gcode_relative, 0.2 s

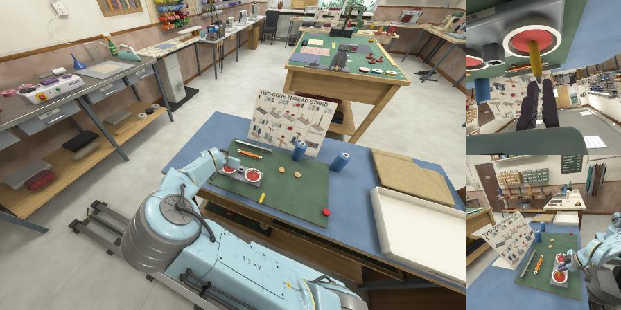R 454 431 106, 71 0 -70, 0 100 1, 8. Base. Head 23 48. Camera 13 215 675, 62 26 -74, 39 -92 0

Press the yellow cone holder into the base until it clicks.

G91 G1 X0.0 Y0.0 Z0.0 A0.0 B0.0 C0.0 S9.0
